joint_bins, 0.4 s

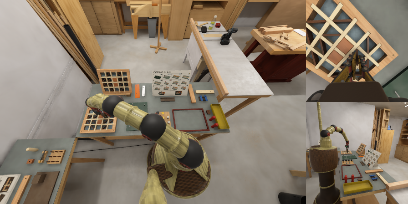R joints -48 62 22 48 -1 47 14, 543 572 905, 1 0 -100, 57 -82 1, 7. Torso joints 416. Base. Camera 44 187 1890, 48 -11 -87, -22 -98 1

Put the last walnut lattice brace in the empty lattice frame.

128 130 128 127 128 127 128 0 128 128 128 128
